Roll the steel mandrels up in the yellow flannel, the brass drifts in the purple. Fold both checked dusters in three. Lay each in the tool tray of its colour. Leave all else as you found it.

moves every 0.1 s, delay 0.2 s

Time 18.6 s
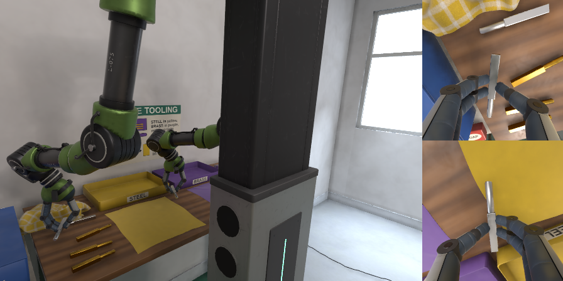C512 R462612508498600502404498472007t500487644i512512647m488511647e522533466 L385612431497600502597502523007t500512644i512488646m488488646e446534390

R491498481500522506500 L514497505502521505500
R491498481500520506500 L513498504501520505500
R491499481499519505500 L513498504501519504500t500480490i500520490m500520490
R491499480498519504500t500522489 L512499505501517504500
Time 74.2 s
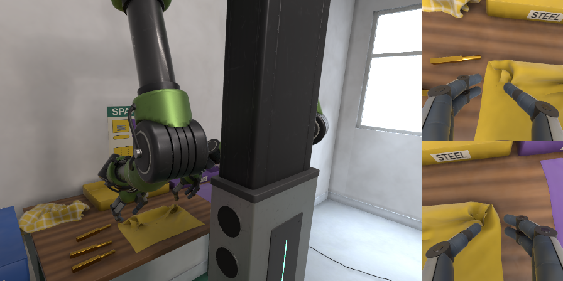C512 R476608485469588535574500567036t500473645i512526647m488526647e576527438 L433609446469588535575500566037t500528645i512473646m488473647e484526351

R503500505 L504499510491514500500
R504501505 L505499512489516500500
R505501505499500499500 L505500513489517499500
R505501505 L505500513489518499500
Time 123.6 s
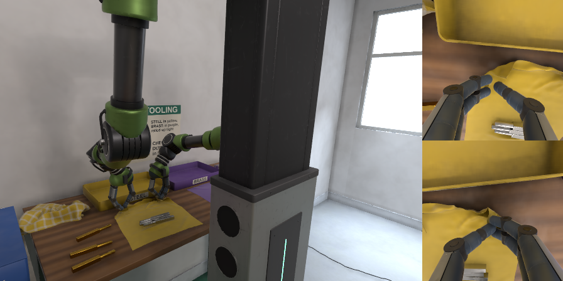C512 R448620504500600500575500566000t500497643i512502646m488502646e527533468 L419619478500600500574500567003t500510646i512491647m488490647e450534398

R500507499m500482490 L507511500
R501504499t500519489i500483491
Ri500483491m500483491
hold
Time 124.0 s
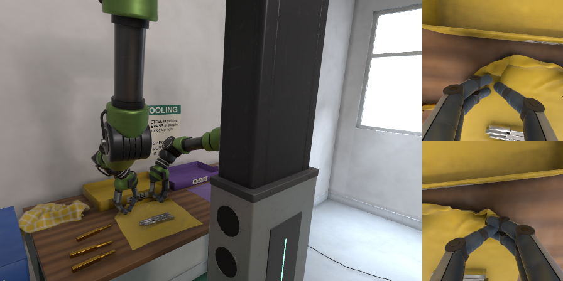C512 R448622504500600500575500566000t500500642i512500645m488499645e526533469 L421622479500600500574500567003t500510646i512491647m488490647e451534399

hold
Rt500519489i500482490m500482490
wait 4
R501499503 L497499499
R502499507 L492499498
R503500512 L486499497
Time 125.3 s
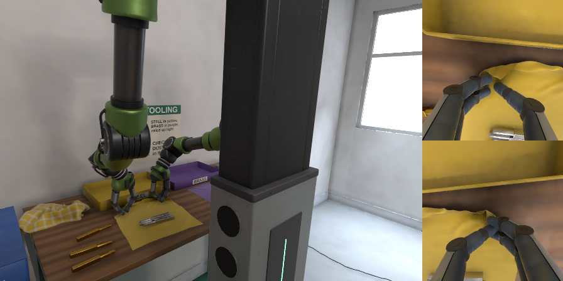C512 R449622509500600499575500566000t500500643i512499645m488499645e525533471 L416622478500600500574500567003t500510646i512491647m488490647e448533400

R505499520 L475499494
R506499520 L476499494
R505499521 L476499494
R506500518 L480500494
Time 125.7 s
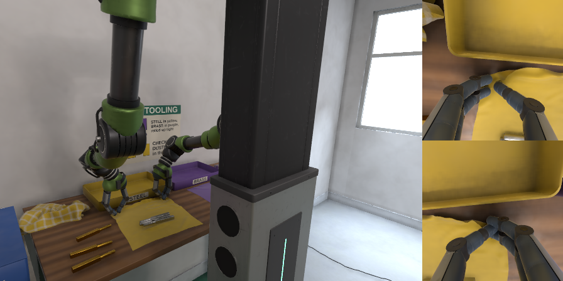C512 R450622515500600499575500566000t500500643i512499645m488499645e523532475 L408622477500600500574500567003t500510646i512491647m488490647e444532403

R506500514 L483500494
R506499509 L488500494
R505499506 L492499494
R504499503
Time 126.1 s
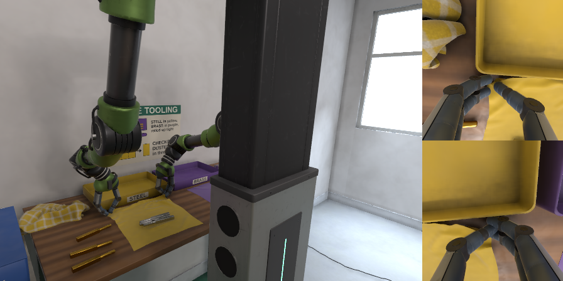C512 R452622520500600499575500566000t500500643i512499645m488499645e522531477 L402622475500600500574500567003t500510646i512491647m488490647e441531404

hold
hold
Rt500498501i500503500m500503500 Lt500500499
Rt500496502i500504501m500504501
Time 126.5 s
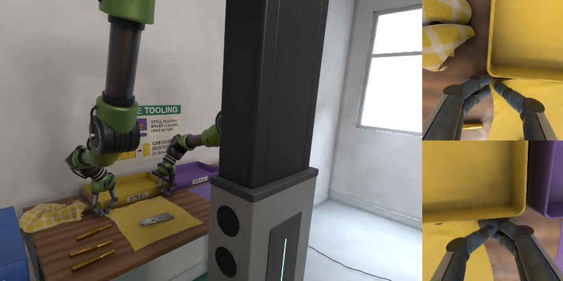C512 R453622522500600500575500566000t500500643i512499645m488499645e522531478 L400622474500600500574500567003t500511646i512491647m488490647e441531404

hold
Ri500501500m500501500
Ri500501500m500501500
hold
R501498499500499500500 L501498499
R501493499500498500500m500501500 L500494498500502500500t500500501
R502489500501496500500t500497500i500501500 L500489498500503500500
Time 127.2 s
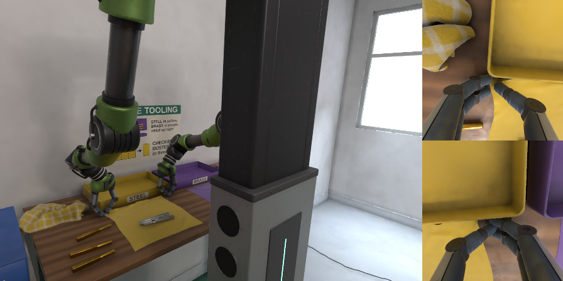C512 R453622522500600500575500566000t500498643i512503646m488503646e522531478 L400622474500600500574500567003t500511645i512491647m488490647e441531404

R502485499500495500500 L500485497500505500500
R502484499500495500500 L501484497500505500500
R502483499500495500500 L501483497500505500500
R502485499500495500500 L501485498500505500500
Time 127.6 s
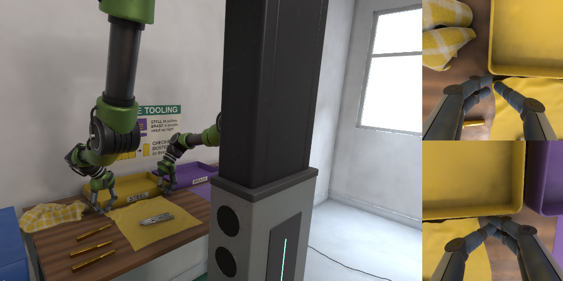C512 R453619522500600500572500569000t500497643i512503646m488503646e523531477 L400619474500600500577500564003t500511646i512491647m488490647e442532403

R502489500 L501489499
hold
hold
Ri500502500m500502500
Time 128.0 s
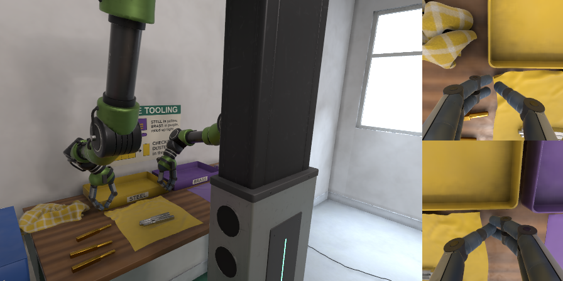C512 R454615522500600500569500573000t500497643i512503646m488503646e524532476 L400615473500600500580500560003t500511646i512491647m488490647e442532402

hold
Rt500497501 Lt500501500i500498500m500499500
R504499498500498500500t500494501i500505501m500505501 L503499499500502500500t500509500i500490500m500491500
R508498497501494500500t500485502i500514502m500514502 L508498499500505500500t500518500i500482500m500482500
R514497495501489499500t500477503i500519502m500519502 L515497499500510500500t500523499i500478500m500478500
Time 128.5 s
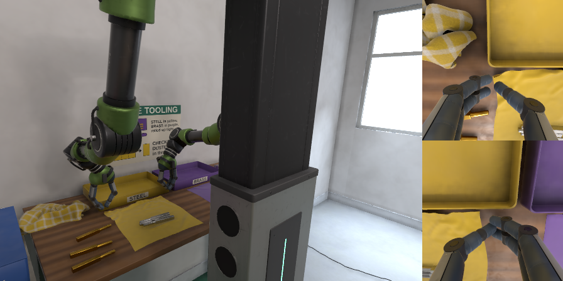C512 R454615522500600500568500573000t500497642i512504646m488504646e524532476 L400614473500600500580500560008t500513646i512488647m488488647e442532402

R519496494502484499500t500481502i500518501m500518501 L521496499500515500500i500482500m500482500
R522495494502480499500t500489501i500511500m500511500 L525496499500518500500
R524496493502478499500t500497500m500505500 L527496498500519500500
R525496493502478499500i500501500m500501500 L527497498500520500500t500501500
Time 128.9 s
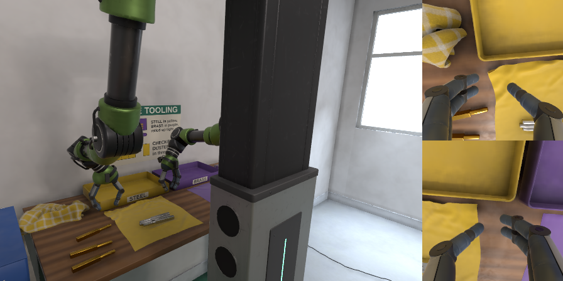C512 R459614520501600502556498583032t500474645i512524648m488524647e526532474 L406614473500600500588500548051t500535645i512467647m488467647e444532402

R524496492502478499500t500501500 L527497498500520500500
R524495492502479499500i500499499m500499499 L527497498500519500500
R523496492502479499500t500501500 L526497498500519500500
R522496492502479499500 L526497498500519500500
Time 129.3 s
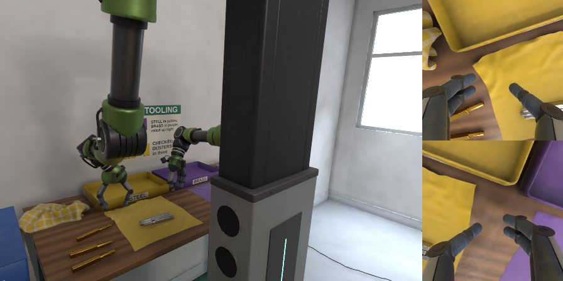C512 R466613518501600504535496594033t500474645i512525647m488525647e529533471 L414613473500600500596500528054t500536645i512465647m488465647e447533401

R522497492502479499500t500501500i500499500 L525498498500519500500
R521497492502479499500t500501500m500499500 L525498498500519500500
R520497491502479499500 L524499497500519500500
R519498491502479499500 L524499497500519499500
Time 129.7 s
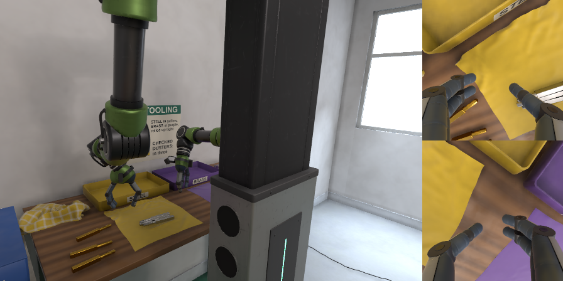C512 R473612516500600507512493599031t500475645i512524647m488524646e532534468 L422612472499600500600501508054t500536645i512465647m488465647e450533400

R518498490502480499500 L524499497500519499500
R518499490502480500500 L523499497500518499500
R517499490502480500500 L523499497500518500500
R517499490503480501500 L523499497500519500500
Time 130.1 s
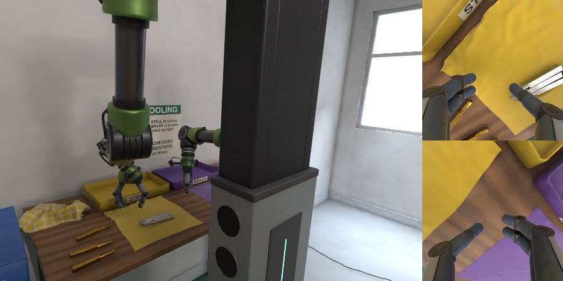C512 R479611513499600509490491599030t500476645i512523647m488523646e536535464 L430612471500600500599500487054t500536645i512465647m488465647e451534400

R516499490503480502500 L523500496500520500500
R516500490504480502500 L523500496500522500500
R516500490504480502500 L524501495500523500500
R516500490504480502500 L523501496500524500500
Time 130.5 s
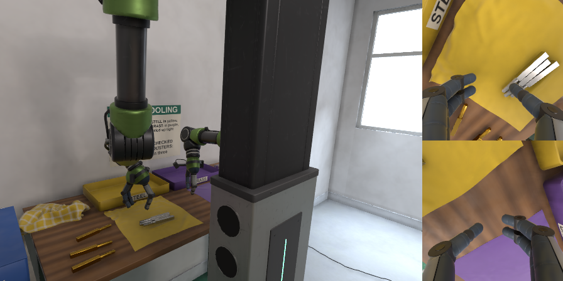C512 R484611510495599511468488594030t500476645i512523647m488523646e540535459 L437612470500600500594500466054t500536645i512465647m488465647e453534399

R515499490504479502500 L524501495500525500500
R515499490503479501500 L523501495501525500500
R514500491503479501500 L522502495502524501500
R514500491502479500500 L521503495503522501500
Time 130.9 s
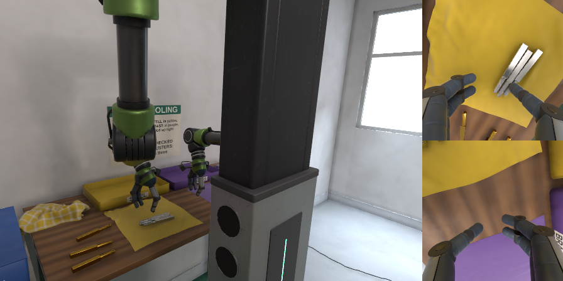C512 R488611507490599513448483584030t500476645i512523647m488523646e545535454 L444612469500600501581501442054t500536645i512465647m488465647e455534399

R514500491502478500500 L520504495502520501500
R513499491502478500500 L518505496501518500500
R513499491501478499500 L516505497500515500500
R511499492501479499500 L513505498499511500500
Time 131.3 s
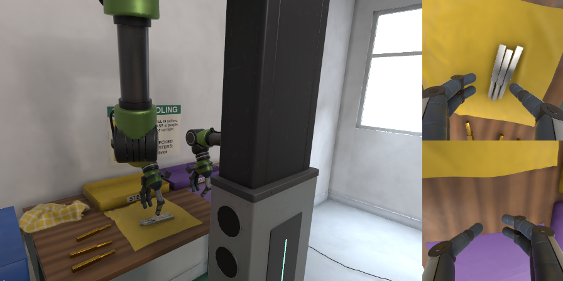C512 R493611504486598513430481569030t500476645i512523647m488523646e549535451 L450614467499600503566503425054t500536645i512465647m488465647e457534397

R510500492500481499500 L510506498498507500500
R508500493500484499500 L507508499
R506500495499488499500 L505512499498502499500
L503511499498501499500
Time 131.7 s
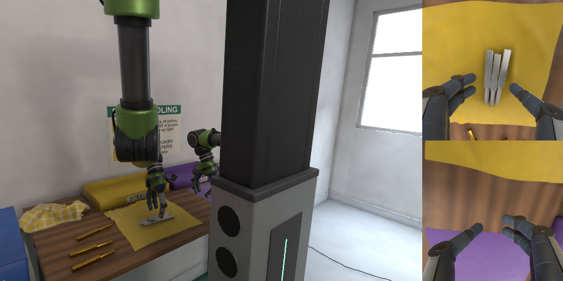C512 R496611502484598510416482552030t500476645i512523647m488523646e552535448 L454616467499600502558502418054t500536645i512465647m488465647e457534399

hold
hold
hold
hold
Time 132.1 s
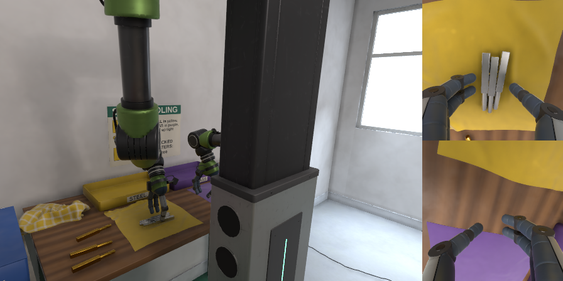C512 R496611501485598508413483547030t500476645i512523647m488523646e552534448 L455619467500600500557500418054t500536645i512465647m488465647e457534401

L500501499
L500503499
L500505499
L500506499
L500506499
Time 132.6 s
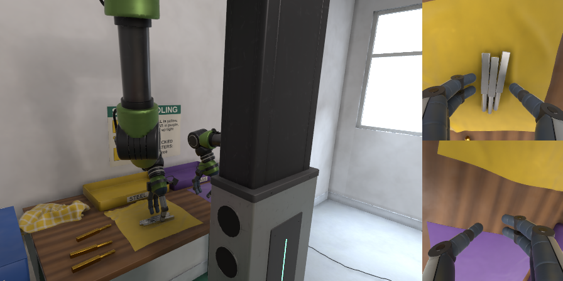C512 R496611501485598508413483547030t500476645i512523647m488523646e552534448 L455620467500600500557500418054t500536645i512465647m488465647e457534401

L500506499
hold
hold
hold
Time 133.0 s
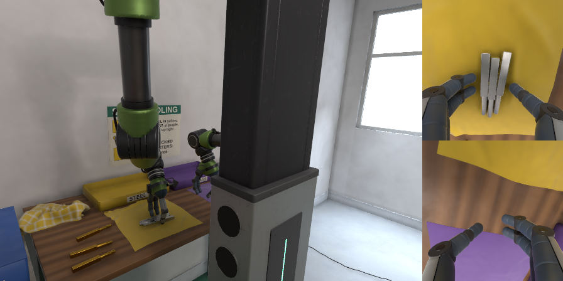C512 R496611501485598508413483547030t500476645i512523647m488523646e552534448 L454622467500600500557500418054t500536645i512465647m488465647e457533402

hold
Lt500495500i500505500m500505500
hold
Lt500495500i500505500m500505500
Lt500495500i500505500m500506500
Li500505500m500506500
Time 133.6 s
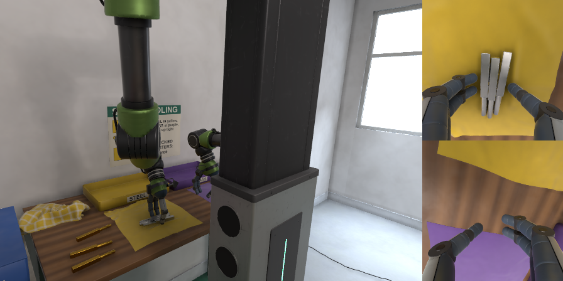C512 R496611501485598508413483547030t500476645i512523647m488523646e552534448 L454622467500600500557500418047t500532645i512469647m488469647e457533402

Lt500496500i500505500m500506500
Lt500495500i500505500m500506500
Lt500500501i500505500m500500499
Lt500497499i500503499m500504499
